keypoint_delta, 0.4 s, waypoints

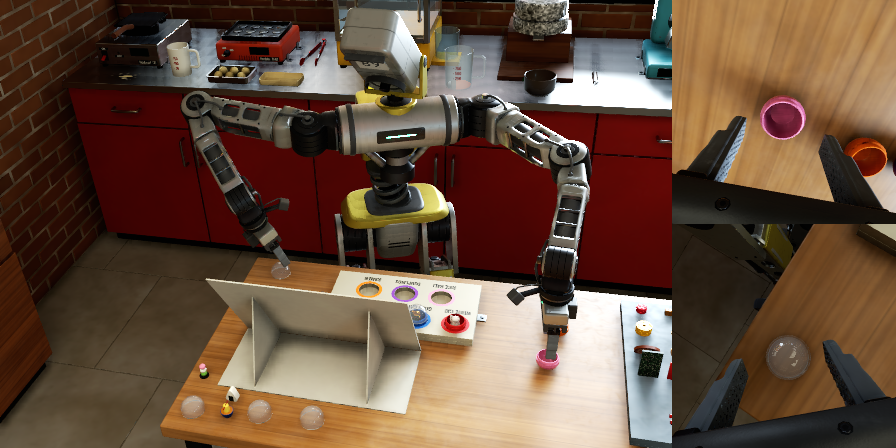R -227 1131 1595, 33 93 18, 50 -1 -87, 71. L 383 1126 1212, 0 100 0, 17 0 99, 68. Base. Camera 2034, -4 55 84, 100 7 0

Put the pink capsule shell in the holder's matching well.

R502533499500498503500500503 L500500500 B500500500
